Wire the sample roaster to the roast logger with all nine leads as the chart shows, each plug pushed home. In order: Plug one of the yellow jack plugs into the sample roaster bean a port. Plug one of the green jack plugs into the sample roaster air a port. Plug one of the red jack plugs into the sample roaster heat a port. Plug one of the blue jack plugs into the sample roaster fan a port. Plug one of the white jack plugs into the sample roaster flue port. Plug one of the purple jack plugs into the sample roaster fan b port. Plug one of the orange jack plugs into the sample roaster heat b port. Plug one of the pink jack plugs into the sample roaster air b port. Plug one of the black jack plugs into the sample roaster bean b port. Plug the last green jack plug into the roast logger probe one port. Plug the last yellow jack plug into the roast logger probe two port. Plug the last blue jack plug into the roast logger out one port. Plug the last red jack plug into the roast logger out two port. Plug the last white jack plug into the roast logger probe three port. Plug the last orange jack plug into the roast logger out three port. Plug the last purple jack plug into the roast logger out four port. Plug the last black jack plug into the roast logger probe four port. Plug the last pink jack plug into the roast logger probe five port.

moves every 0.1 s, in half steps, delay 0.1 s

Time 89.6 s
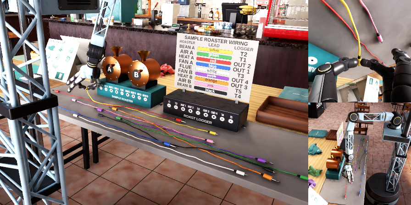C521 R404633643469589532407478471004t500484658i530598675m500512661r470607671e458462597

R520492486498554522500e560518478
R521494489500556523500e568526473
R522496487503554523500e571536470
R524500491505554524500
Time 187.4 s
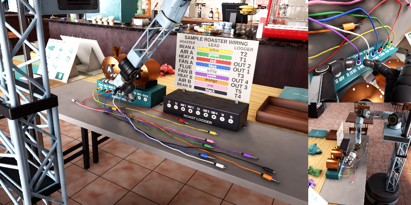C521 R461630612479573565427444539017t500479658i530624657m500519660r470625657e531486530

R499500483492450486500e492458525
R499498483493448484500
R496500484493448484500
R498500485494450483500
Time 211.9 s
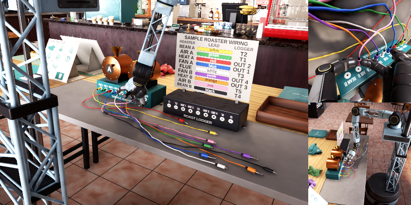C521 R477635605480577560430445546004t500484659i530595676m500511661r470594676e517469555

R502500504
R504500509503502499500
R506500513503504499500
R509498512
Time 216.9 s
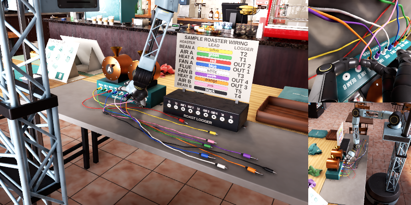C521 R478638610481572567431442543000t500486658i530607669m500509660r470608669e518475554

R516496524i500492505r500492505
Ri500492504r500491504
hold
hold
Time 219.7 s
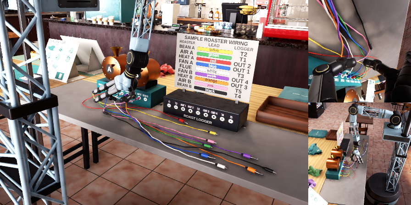C521 R457630587462588529414477455017t500479657i530624657m500519660r470623658e493454578

R462504475508454484500
R462506475508458486500
R467506478507468488500
R475504483505478491500
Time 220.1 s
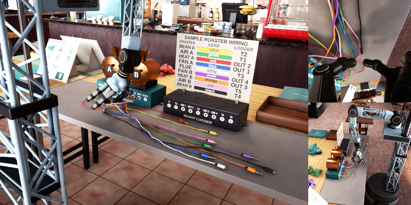C521 R450631582463590522431489429017t500479657i530624657m500519660r470623658e478454587

R486502489502488497500
hold
hold
R500500500
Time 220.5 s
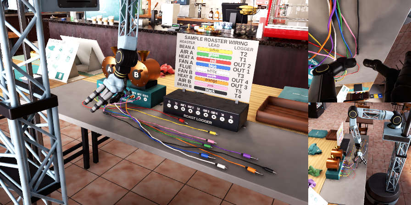C521 R447631580464591520436491424017t500479657i530624657m500519660r470623658e472455591

hold
hold
hold
R490504506
R477508512
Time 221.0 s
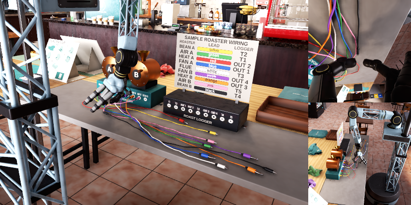C521 R447631580464591520436491424017t500479657i530624657m500519660r470623658e472455591

R462514517
R454518522
R451520524
R451522524
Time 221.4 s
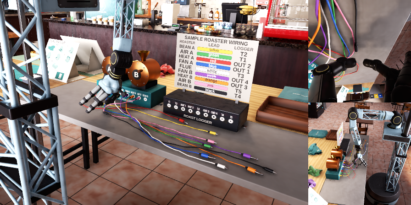C521 R441634583463591520436491424017t500479657i530624657m500519660r470623658e467457593

R460530520
R469540517e478538510
R489548514e496548502
R507546511
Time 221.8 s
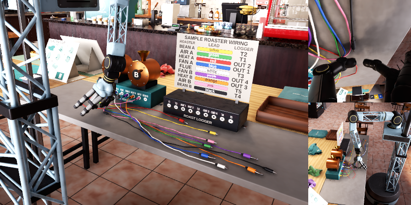C521 R432641588464591520436491424017t500479657i530624657m500519660r470623658e460463596

R529532499
R544512489
R547502477
R540500475
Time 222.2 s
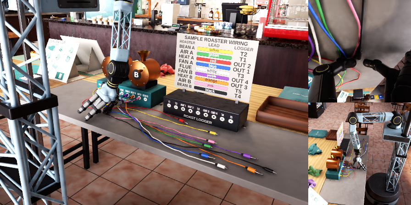C521 R438646587464591520436491424017t500479657i530624657m500519660r470623658e464469595

R527500479t500499501
R517500487
R510500492
hold
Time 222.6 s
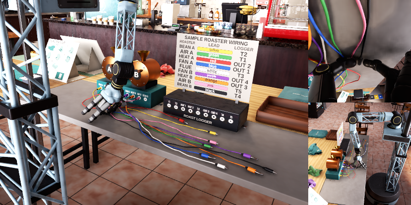C521 R443646583464591520436491424017t500479658i530624657m500519660r470623658e469470593

hold
Rt500501500m500498500
Rt500505500m500495500
hold
Rm500495500
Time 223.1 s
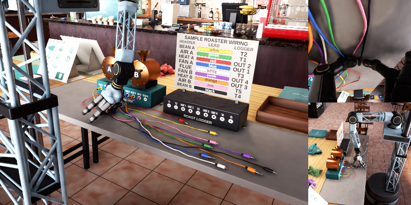C521 R443646583464591520436491424012t500481658i530624657m500516660r470623658e469470593

Rt500504500m500495500
Rm500495500
Rt500504500m500495500
Rt500502499i500499501m500496498r500501499
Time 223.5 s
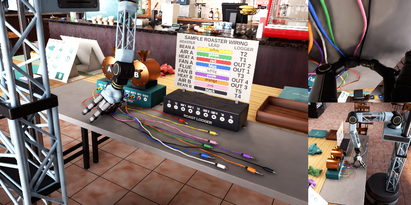C521 R443646583464591520436491424005t500484658i530624657m500512661r470623658e469470593

Rt500506496i500494505m500489494r500498502
Rt500510493i500493506m500483489r500494505
Rt500511493i500492506m500482489r500491507
Ri500492506r500491507
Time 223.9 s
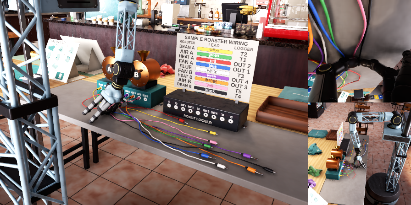C521 R443646583464591520436491424004t500485658i530620661m500512661r470621661e469470593

Ri500492506r500494505
Ri500492505m500481489r500497502
Ri500492505
hold
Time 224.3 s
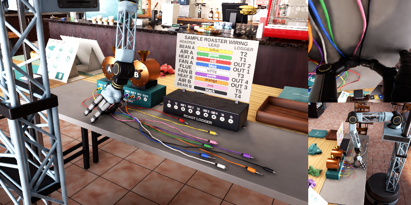C521 R443646583464591520436491424004t500485659i530615665m500512661r470609669e469469592

Rt500512493i500492505r500497502
hold
R501494503t500515490i500492505m500477484
R501480503t500516490i500492505m500476484
R500458500i500492505m500475483
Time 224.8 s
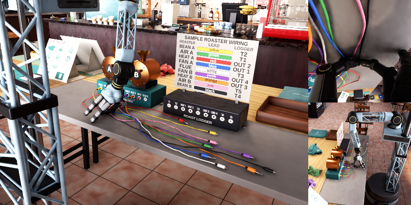C521 R443646583463591519436490424004t500485659i530611667m500512661r470606671e470469592

R499438497i500492505
R512432503499508502500i500492504e522430487
R534446509494526506500t500516489i500492504
R556462512491542511500
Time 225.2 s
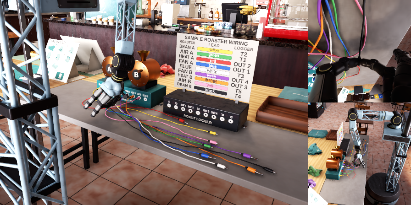C521 R444635583464591521434491425004t500485659i530601673m500511661r470606672e470458592

R560470513489550514500
R556474512490554517500
R552478510490556517500
R550482509491556518500
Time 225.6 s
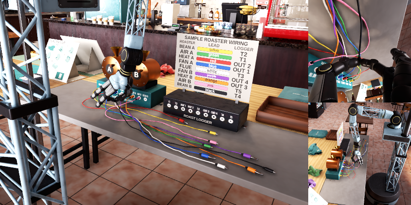C521 R454628586464590526415480451004t500485659i530596675m500511661r470606672e487451582

R549486511495556520500
R549490511497556521500
R550496509498556520500
R552502510500556519500
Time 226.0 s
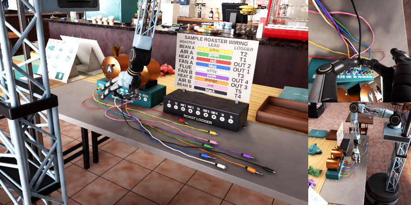C521 R464625588465586536406467489004t500485659i530596675m500511661r470606672e503451569

R549508511502556520500e566534432
R551516512505556519500e564542431
R555522517508556519500
R551530524507550516500
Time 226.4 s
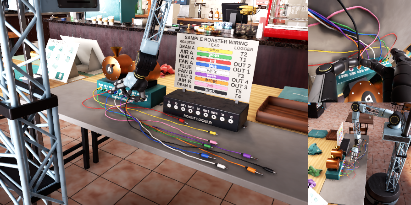C521 R475627591470582549415454524004t500485659i530596675m500511661r470606672e516456556

R543540533506540513500
R532538536505526508500
R523528532
R513512522
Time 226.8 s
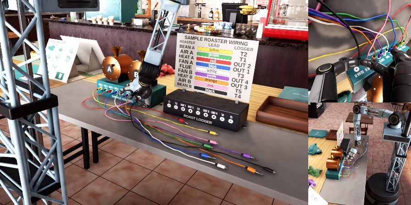C521 R484634597479577560430445545004t500485659i530596675m500511661r470606672e523467548

hold
R502500501
hold
hold
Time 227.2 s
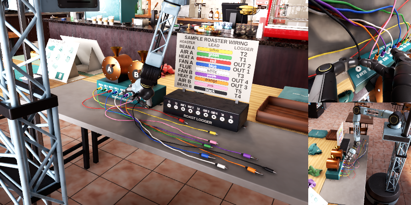C521 R486635599479577560430445546004t500485659i530596675m500511661r470606672e522468548

hold
R502500504503500499500
R508500507504500498500
R510500511504500498500
R511500513504500498500
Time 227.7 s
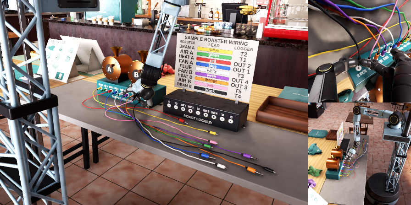C521 R487635600480576562429445545004t500485659i530596675m500511661r470606672e523469548

R509500512
R507500511
R506498510
R506498510
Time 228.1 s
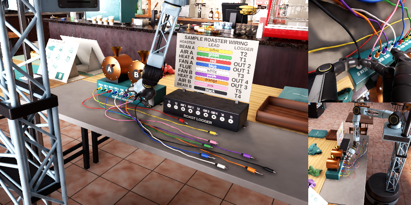C521 R488635603481575563429445544004t500485659i530596675m500511661r470606672e522469548

hold
hold
R502500501
hold
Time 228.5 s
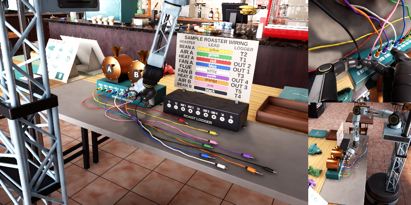C521 R489635604481576563429445544004t500485659i530596675m500511661r470606672e522469548

hold
Rt500518487i500499501m500472480
R502500504t500519486m500471479
R505500508
R508498510i500499500
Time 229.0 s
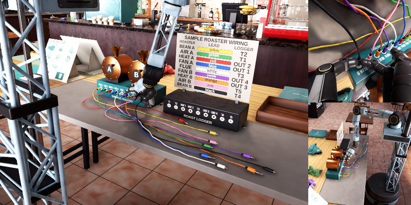C521 R489635604481575563429445544004t500485659i530595676m500512661r470606672e522469548

R507498509
hold
hold
R501500503t500510494m500484491
R502500501t500501500m500499500
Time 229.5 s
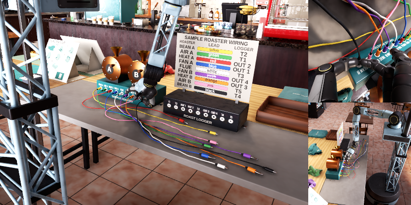C521 R490635605481576563429445544004t500485659i530594676m500511661r470606672e522469548

R500500500t500499500m500501500
hold
Rt500498500m500501500
R498500499t500498500m500502500
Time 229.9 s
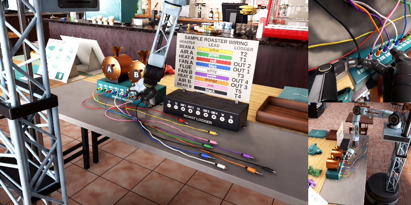C521 R490635605481575563429445544005t500484659i530594676m500512661r470606672e522469548

R495504497503502502500t500496499i500514493m500505499r500509494
R490506497506504501500t500495499i500520489m500506499r500514490
R487510495508504502500t500497499i500517490
R487508495508504502500i500516489r500510492
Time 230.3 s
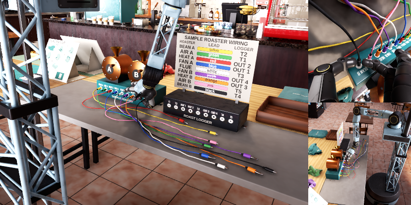C521 R489636605481574565430444544014t500480659i530609669m500517660r470615665e523471547

Ri500512491r500505496
Ri500509493r500505496
R500500500i500505496r500504497
Rt500502500m500498500
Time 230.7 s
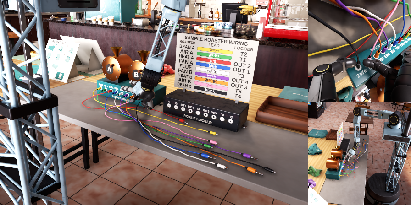C521 R487637604481572567431442543016t500479658i530623659m500518660r470622660e524474546

Rt500505500m500495500
Rt500505500m500495500
Rt500505500m500495500
Rt500501500i500501499m500495500
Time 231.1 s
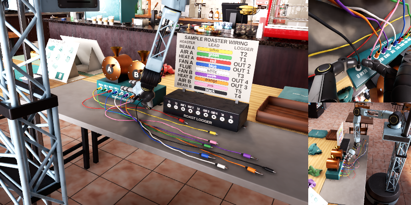C521 R487637604481572567431442543008t500483658i530624658m500514660r470624657e523474546

Rt500498500m500495500
Rt500501499m500496498
Rt500507496i500498502m500491494r500494505
Rt500511493i500493505m500486490r500493506
